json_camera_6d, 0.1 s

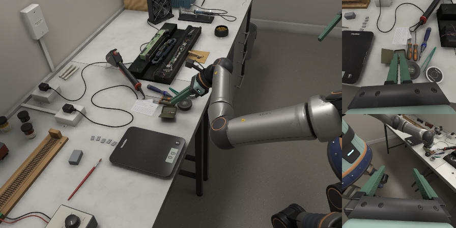R 518 -227 970, -66 75 4, -56 -53 64, 80. L 14 -50 1132, -68 44 58, 17 -68 72, 4. Camera 796, -7 -73 -68
{"right": {"position": [0.518, -0.227, 0.970], "rotation": [-0.495, -0.400, -0.771, -0.564, -0.528, 0.635], "gripper": 0.080}, "left": {"position": [0.014, -0.050, 1.132], "rotation": [-0.708, -0.592, -0.385, 0.174, -0.675, 0.717], "gripper": 0.004}}

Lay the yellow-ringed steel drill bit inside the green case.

{"right": {"position": [0.518, -0.227, 0.970], "rotation": [-0.495, -0.400, -0.771, -0.564, -0.528, 0.635], "gripper": 0.080}, "left": {"position": [0.014, -0.052, 1.134], "rotation": [-0.708, -0.593, -0.383, 0.179, -0.676, 0.715], "gripper": 0.005}}
